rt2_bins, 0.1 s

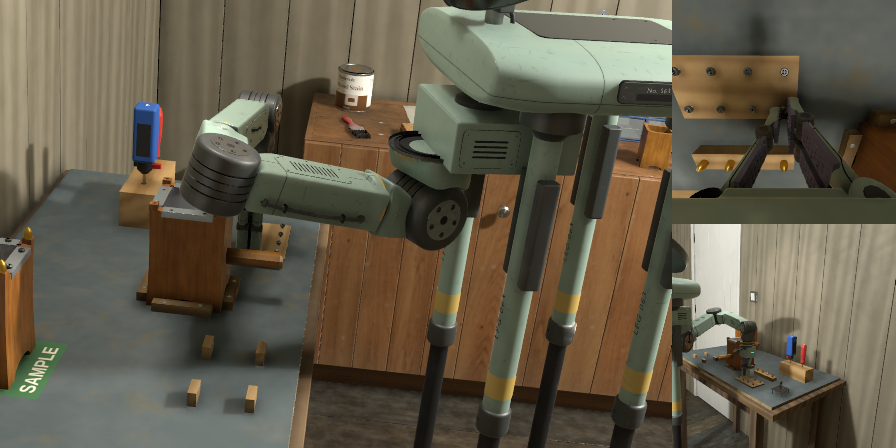R 455 -247 43, 0 0 -100, 26 97 0, 8. Base. Camera 743 1423 816, -24 -89 -39, -97 21 10

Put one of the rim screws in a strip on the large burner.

0 128 128 133 128 128 128 255 128 128 128
